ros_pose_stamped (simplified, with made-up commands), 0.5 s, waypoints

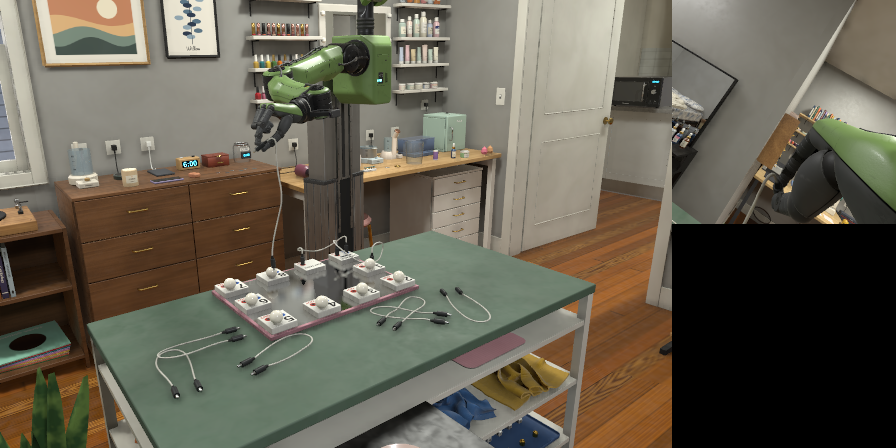R 356 -824 1234, -2 -66 -75, -10 -75 66, 1, tips 13 35 124, 16 57 125, 6 44 66, -10 42 58. Base. Camera 1286 -1674 1415, -61 73 -29, 77 64 -2
pose: {position: {x: 0.3564, y: -0.8239, z: 1.2343}, orientation: {x: 0.935, y: -0.048, z: 0.010, w: 0.351}}
gripper: {position: 0.0010}
thumb: {thumb_x: 0.0133, thumb_y: 0.0348, thumb_z: 0.1240}
index: {index_x: 0.0160, index_y: 0.0570, index_z: 0.1252}
middle: {middle_x: 0.0064, middle_y: 0.0445, middle_z: 0.0662}
ring: {ring_x: -0.0098, ring_y: 0.0416, ring_z: 0.0584}
base: {forward: 0.0000, left: 0.0000, turn_left: 0.000}

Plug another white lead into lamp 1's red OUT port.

gripper: {position: 0.0000}
thumb: {thumb_x: 0.0153, thumb_y: 0.0409, thumb_z: 0.1226}
index: {index_x: 0.0167, index_y: 0.0512, index_z: 0.1236}
middle: {middle_x: 0.0063, middle_y: 0.0445, middle_z: 0.0655}
ring: {ring_x: -0.0098, ring_y: 0.0421, ring_z: 0.0581}
